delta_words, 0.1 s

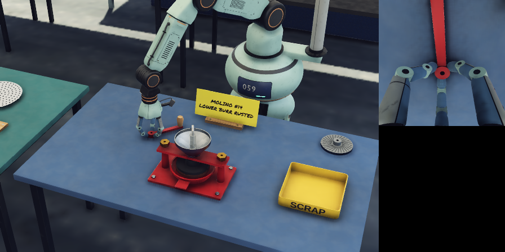R -148 1250 1758, 0 100 1, -11 1 -99, 23, tips 0 -18 146, 17 10 147, -18 10 147. Base. Camera 2047, 0 57 82, 100 0 0

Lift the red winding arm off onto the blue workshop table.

R up 2 tipaway 0 open 8t500494500i505503500m495503500 B500500500
